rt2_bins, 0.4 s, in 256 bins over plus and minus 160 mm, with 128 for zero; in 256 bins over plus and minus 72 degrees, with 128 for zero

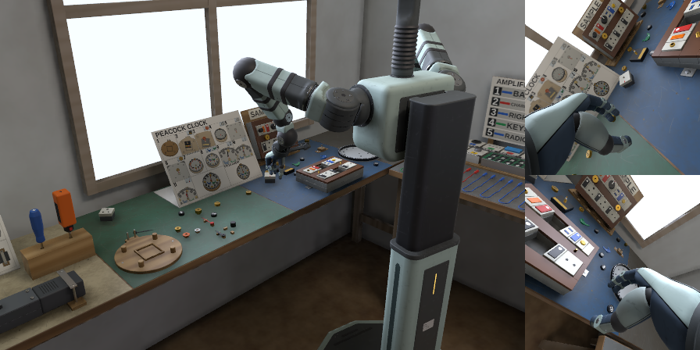R 439 -276 115, 0 1 -100, 100 0 0, 52, tips 13 7 104, 20 72 105, 5 72 105, -8 34 55. L 436 199 113, 0 0 -100, -100 0 0, 36, tips 12 -14 105, 20 -63 106, 5 -63 105, -8 -34 55. Base. Camera -929 1002 800, 81 -44 -40, -49 -87 -2

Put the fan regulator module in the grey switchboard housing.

0 128 127 128 128 128 128 89 128 128 128 128 128 128 128 128 128 128 128 128 128 128 128 128 128 128 142 128 128 128 128 128 128 128 128 128 128 128 128 156 212 129
